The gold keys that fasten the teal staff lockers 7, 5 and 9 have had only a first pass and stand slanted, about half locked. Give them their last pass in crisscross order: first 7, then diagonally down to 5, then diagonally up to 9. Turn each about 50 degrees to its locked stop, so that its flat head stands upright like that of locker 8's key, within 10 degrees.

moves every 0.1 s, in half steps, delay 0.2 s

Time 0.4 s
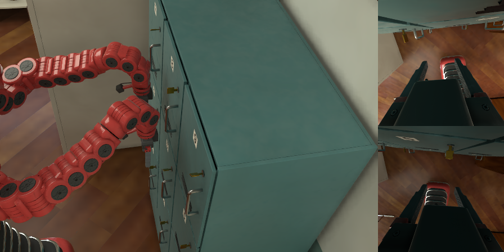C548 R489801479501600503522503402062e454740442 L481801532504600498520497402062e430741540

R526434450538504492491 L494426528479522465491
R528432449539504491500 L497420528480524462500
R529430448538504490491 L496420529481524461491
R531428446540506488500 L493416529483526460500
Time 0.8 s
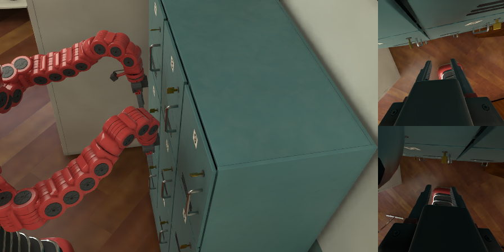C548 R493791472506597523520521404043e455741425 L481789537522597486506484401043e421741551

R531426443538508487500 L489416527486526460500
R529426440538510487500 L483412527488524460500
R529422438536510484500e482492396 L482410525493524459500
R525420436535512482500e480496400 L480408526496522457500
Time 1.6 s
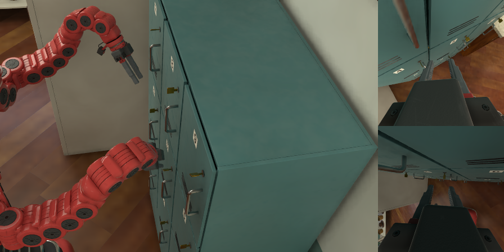C548 R503766452527577557518555418034e450743394 L477760547556576467470482406034e402742569

R516418428529518476500 L486414521510516456500
R516420428528518477500 L489420522513514456500
R516420431527520476500 L490420519516512456500
R514424429524522475500 L491424520519508456500
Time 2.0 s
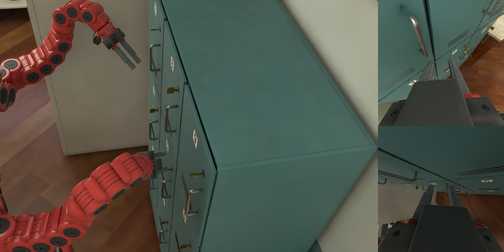C548 R506752440543562565518565426034e446745383 L475746550571561465459496409034e398743573

R513426430523524474500 L493426516521506457500
R512430433521524475500 L497432515524502457500
R513434437520526474500 L500440513526498459500
R513438440517526473500 L504446512527492460500
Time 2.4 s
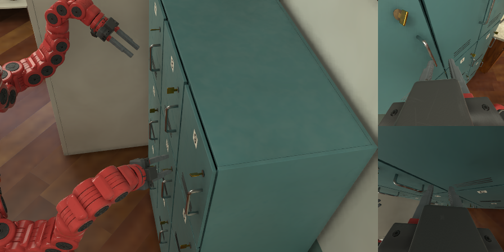C548 R508740428559547565518572433034e443749377 L474734554583547469457517412034e395746574

R513442443515528475500 L508452509527488463500
R513446446514528476500 L511456507529484466500
R513450446512530477500e509530521 L511462504530482470500e546530465
R512454449509530477500e515528519 L513466503530478473500e542526476
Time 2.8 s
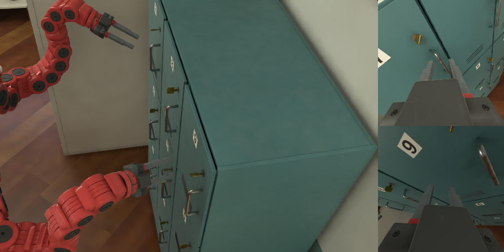C548 R510730419575531559519575437034e441754378 L475725556593531480468540414034e400751569

R510454453509532477500e516528520 L513468500531476475500e535522482
R512458454508532478500e515528519 L512470498532474476500e525522480
R509456454508534478500 L513472497534472478500
R509456454507534477500 L512472498534470478500
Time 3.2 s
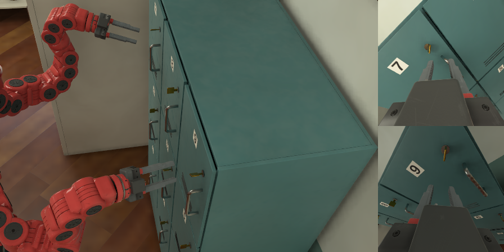C548 R513723410587518546517576438034e443758380 L477720557598518497487558420034e405755565

R506456454507534477500 L512470498534470478500
R506464459506532479500 L509474498529472482500
R502470470505524483500e509514521 L507478496523478487500e467500507
R500482482502516490500e498510478 L502486496515486490500e460492520
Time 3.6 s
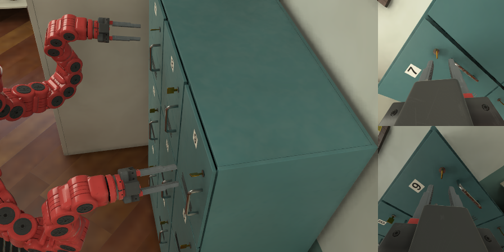C548 R514716402596505529515576437034e444761384 L479716557599505515507573432034e409759559

R499490493
R496494498500504497500 L496498498503498497500
R496496501
hold
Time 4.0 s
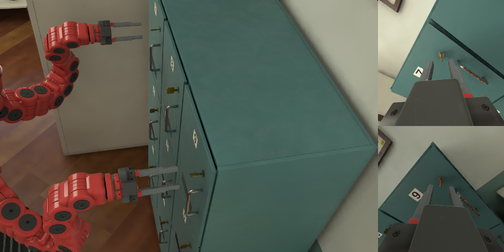C548 R514714400598500522514576437034e444762381 L479714556598500522514577437034e403758561

hold
hold
L496498501
R494496499
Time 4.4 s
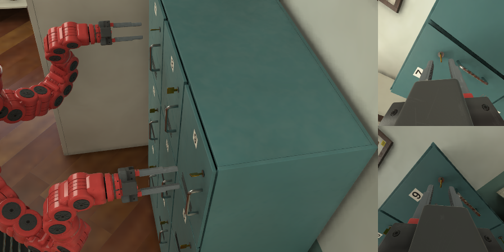C548 R515714400598500522514576437034e444763381 L480714556598500522514577437034e403758561

R494496499 L493496501
hold
hold
hold
L517498505500500500492
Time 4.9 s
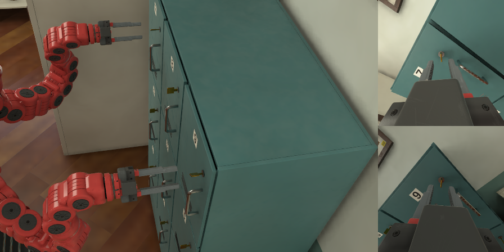C548 R514714400598500522514576437034e444762381 L479714556598500522514577437034e403757561

L535500508500500500484
L551500512
L553502511500498500489
R497496500 L543500509
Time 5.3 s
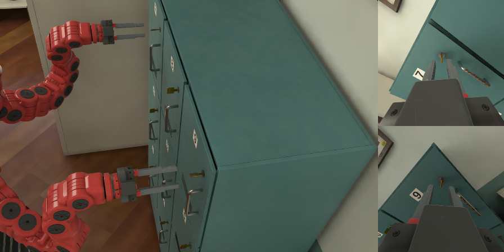C548 R514714400598500522514576437034e444762381 L484714557598500521514577437018e406758560

L529498507
L514496504
hold
hold
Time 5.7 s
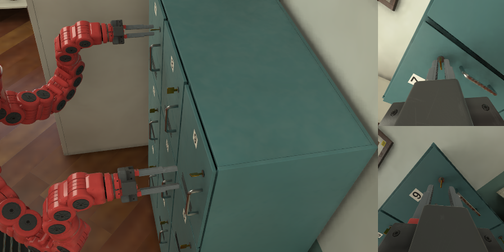C548 R514714400598500522514576437034e444762381 L491714559598500522514577437013e410759557

L497500500500500500487
hold
hold
hold
R497498500 L497498500496500498500
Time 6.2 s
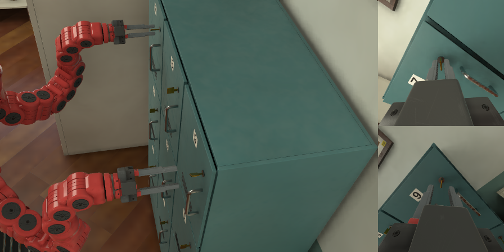C548 R514714400598500522514576437034e443762381 L491714559597500522514577437004e410759557

L497498500478500495500
L497498500456500490500
L497498500429500483500
L497498500410500478500
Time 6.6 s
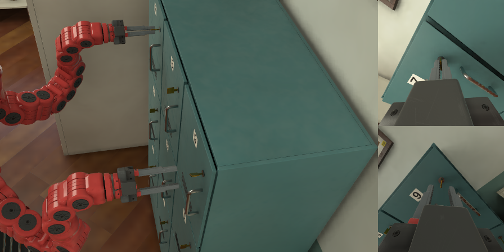C548 R514714400598500522514576437034e444762381 L491714559597500522515572433004e411759557

L497498500404500477500
L497498500408500479500
L497498500426500483500
L497498500447500486500
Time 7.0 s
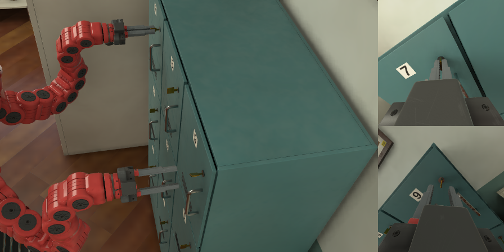C548 R514714400598500522514576437034e444762381 L491714559597500522521530407004e414760554

L497498500470500491500
L497498500483500495530
hold
hold
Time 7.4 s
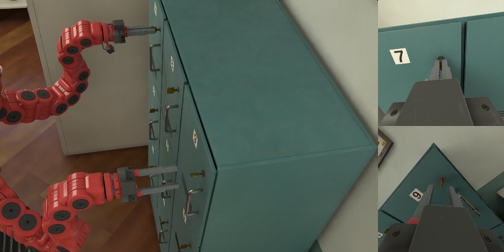C548 R514714400598500522514576437034e443762381 L491714559598501522522499402004e416761553

hold
hold
hold
L479498496
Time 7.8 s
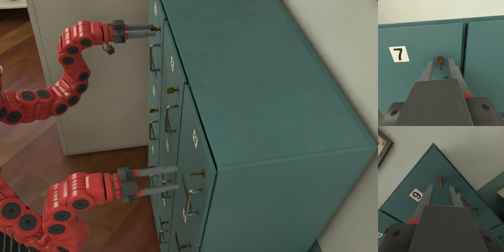C548 R514714400598500522514576437034e444762381 L491714559598500522522497403034e416761553

L463500489502500499500
L445508480505502493500
L445522470510504487500
L460542460518506478500
Re503502503 L485562450526506471500e455638485
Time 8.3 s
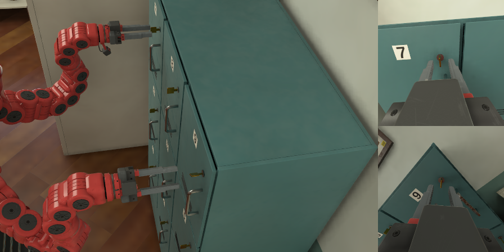C548 R514714400598500522514576437034e444762381 L485715557598498522522498402034e412765553

L503576441529506466500
L512588433532506466500
L512596423532504469500
L511600416531502472500
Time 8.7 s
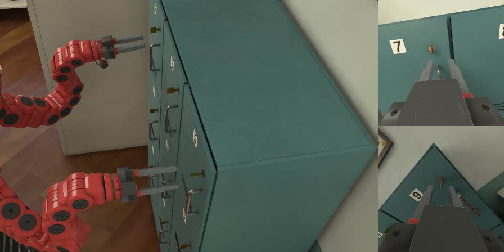C548 R514714400598500522514576437034e444762381 L483726549596480518520508402034e405789549

L512604413529500479500
L513606412529498484500
L513608412526494494500
L513608412524492501500
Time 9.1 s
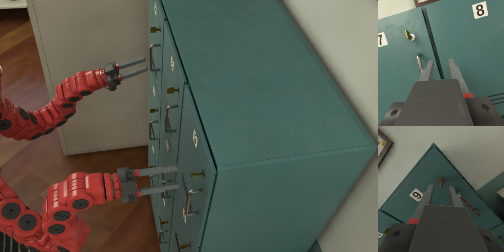C548 R514714400598500522514576437034e444762381 L485742536592464514522521405034e397811538

L513608415522490508500
L513610415523490512500
L514610416521488516500
L515610418522488521500
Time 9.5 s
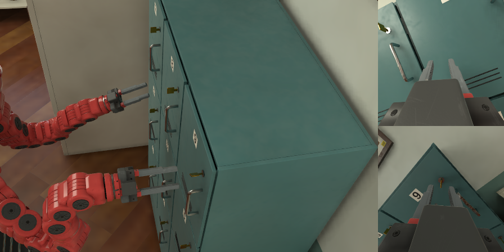C548 R514714400598500522514576437034e444762381 L488761521592462513527534410034e393825522

L515608418521488522500
L517610419523490525500
L517614419523490528500
L517612419523490528500
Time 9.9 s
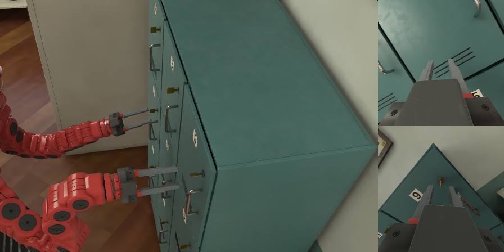C548 R514714400598500522514576437034e444762381 L491779507594470515528548417034e390833507

L517610419523490528500
L517610416522492531500
L515610418522492531500
L515608423522492531500
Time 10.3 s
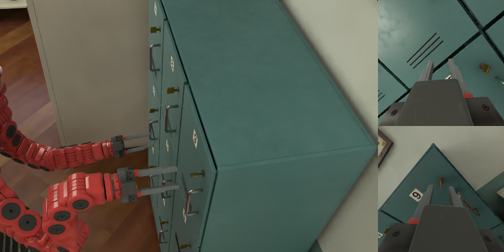C548 R514714400598500522514576437034e444762381 L494799494597483518525563426034e389838496

L511592437519492526500
L506564454514494520500
L501538476
L498512488502500506500
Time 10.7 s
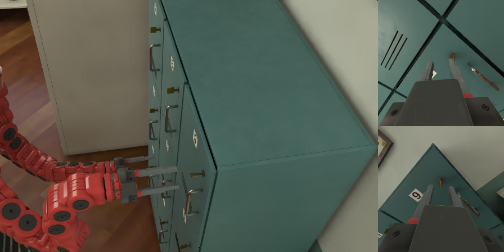C548 R514714400598500522514577437034e444762381 L497816481598496521517575436034e390839487

hold
hold
hold
L498498501
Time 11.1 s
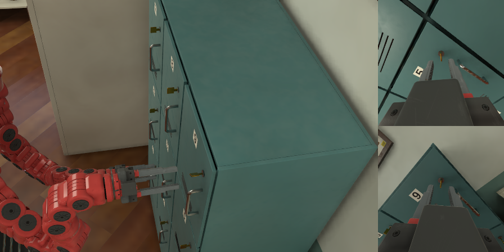C548 R514714400598500522514576437034e444762381 L497819479598499522515577438034e390839486

L508498504500500500492
L526498507497500500500
L542496510496500501486
L551498512
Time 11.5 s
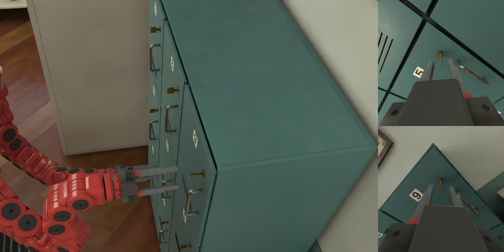C548 R514714400598500522514576437034e444762381 L499819479598499522515577437026e391839486

L546500512497500500495
L536498512
L520496509
L509498505498502501500
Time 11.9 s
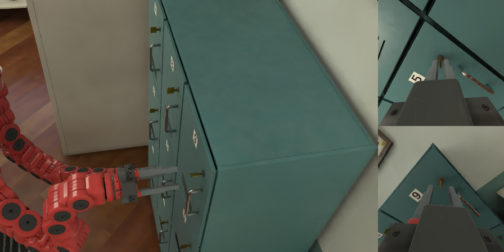C548 R514714400598500522514577437034e444762381 L507819480597499522515575436013e398837485

hold
hold
L498500501500500500487
hold
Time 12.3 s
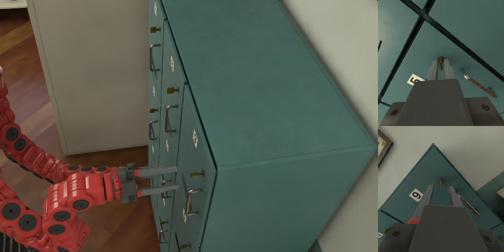C548 R514714400598500522514576437034e444762381 L509819481598500522514575435013e399837485

hold
L496498501
L496498501489500499500
L496498501469500494500
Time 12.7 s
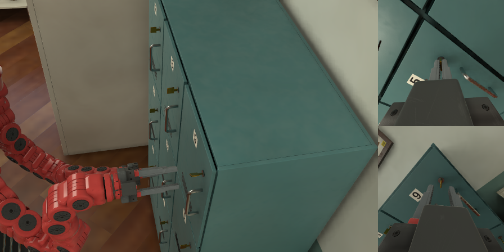C548 R514714400598500522514576437034e444762381 L509819481598500522515575435004e399837485

L497498500443500487500
L498498501419500483500
L498498501407500481500
L496498501407500481500
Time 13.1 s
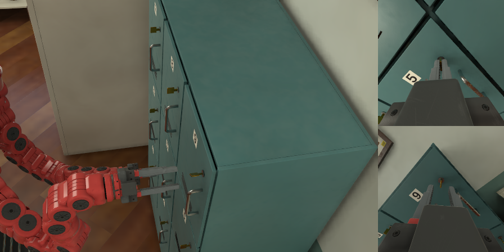C548 R514714400598500522514576437034e444762381 L509819481598500522518555418004e398837482

L496498501419500483500
L497498500439500488500
L497498500460500492500
L497498500476500496500
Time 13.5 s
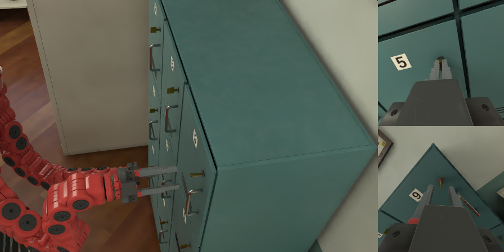C548 R514714400598500522514576437034e444762381 L509819481598500522522508403004e396837477

L497498500489500499530
hold
hold
hold
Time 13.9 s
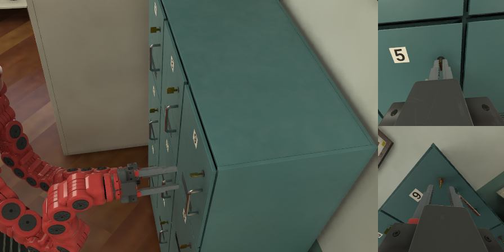C548 R514714400598500522514576437034e444762381 L509819481598500522522498402021e396837476

hold
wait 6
L500498503
hold
hold
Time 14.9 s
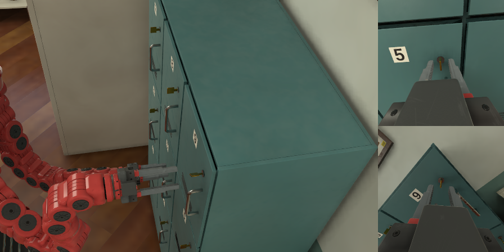C548 R514714400598500522514576437034e444762381 L509819481598500522522498402034e396836476

L497496503
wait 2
R515498509500500500492e508500501 L471498496500500500514e503502500
R534498513500502500484e514500501 L443498490500500500532e454512494
R549500519e519500505 L407498481e458512493
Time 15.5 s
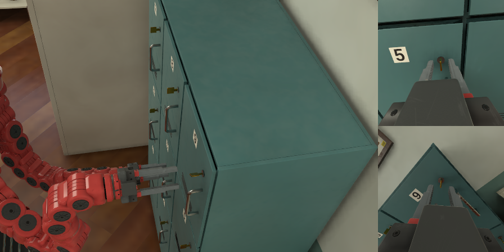C548 R514714400598500522514576437034e444762381 L509819481598500522522498402034e396837477

R551498518499502498488e520500509 L387498479499500498527e401520483
R540496514 L387494479
R528496508 L404496483
R514494504 L441496491
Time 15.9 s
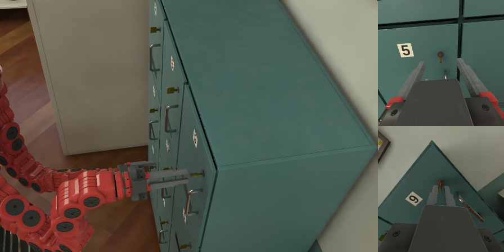C548 R523715402598501522513576437012e447762382 L494820477598501521521498402080e381839475

L472494497
R501498504500500500500 L491496502
R498498504500500500487
hold
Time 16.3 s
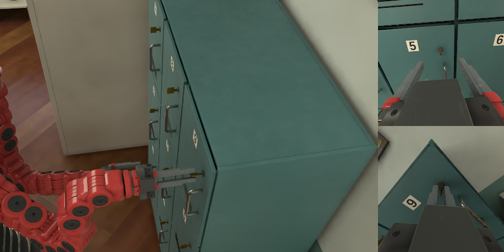C548 R526714403598500521514576437012e448762383 L485819475598500521521497402080e374840474

hold
hold
R496496501496500498500
R496496501478500495500
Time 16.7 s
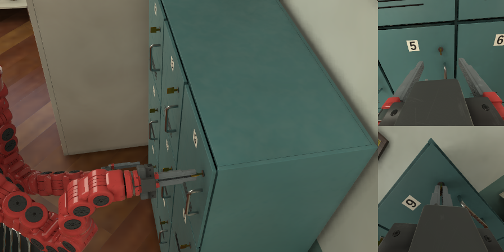C548 R526715403598500521514576437004e448762383 L485819476598500521521497402080e374840474

R496496501456500490500
R496496501429500483500
R494496502411500480500
R494494502405500479500e496496495 Le501500502
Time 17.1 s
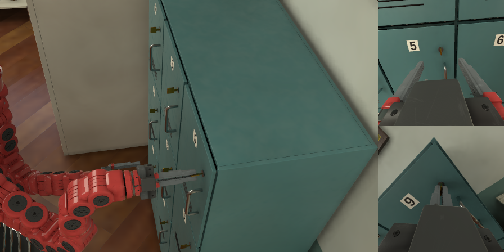C548 R526715403598500522516565426004e447762381 L485819476598500521521497402080e374840474

R495494504410500481500
R497496503429500486500
R497496503450500489500e490494490 Le501500502
R495496504469500494500e479490486
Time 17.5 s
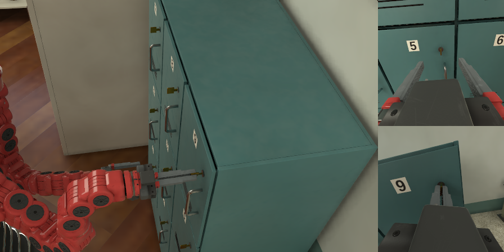C548 R526715403598500522521518404004e446761380 L485819475598500521521497402080e374840474

R495496504483500495530e469486487
R493494504
hold
hold
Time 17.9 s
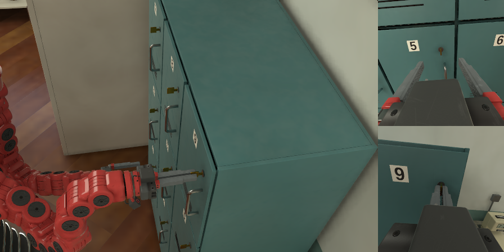C548 R526715403598499522522499402004e442760378 L484819476598500521521497402080e374840474

hold
R497498500
hold
hold
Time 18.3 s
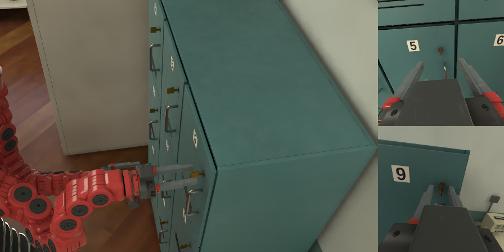C548 R525714403598499522522499402034e441759377 L484819476598500521521497402080e374840474

hold
R471496496500502500514
R443496490500500500532
R405496482
R384496478500498500534
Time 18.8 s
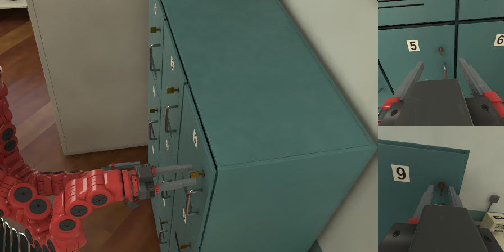C548 R522714402598499521521499402046e438759375 L485819476598500521521497402080e374840474

R386500477
R404500483498498501500
R440500492
R470500501
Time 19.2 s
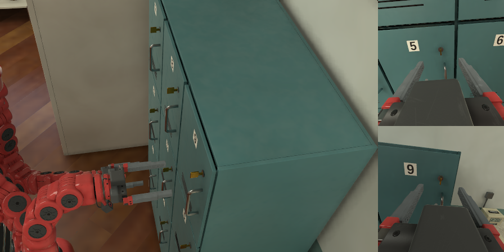C548 R505714398598499520520499402080e423756362 L484819475598500521521497402080e374840474

hold
hold
hold
hold
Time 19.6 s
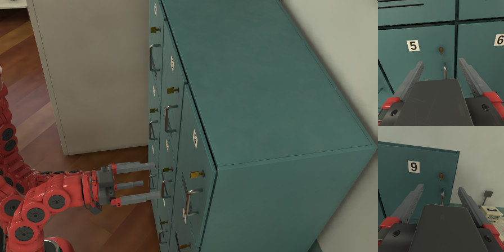C548 R501714398598500521521498402080e420755360 L485819476598500521521497402080e374840474

hold
hold
R495496504
hold
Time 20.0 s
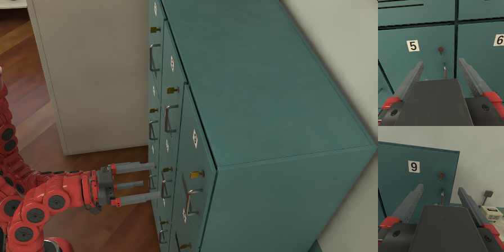C548 R501714397598500521521498402080e420755360 L484819476598500521521497402080e374840474

hold
R495496504
hold
hold
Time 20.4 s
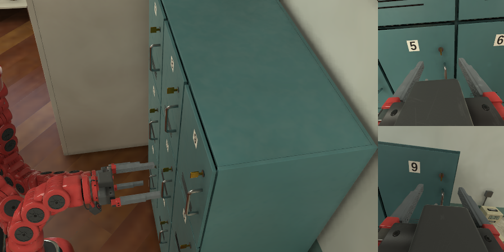C548 R501714398598500522522498402080e420755360 L484819476598500521521497402080e374840474

hold
hold
hold
hold
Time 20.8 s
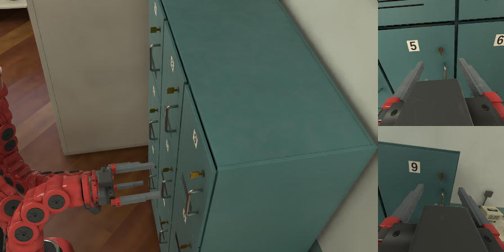C548 R501714398598500522522498402080e420755360 L484819476598500521521497402080e374840474

done
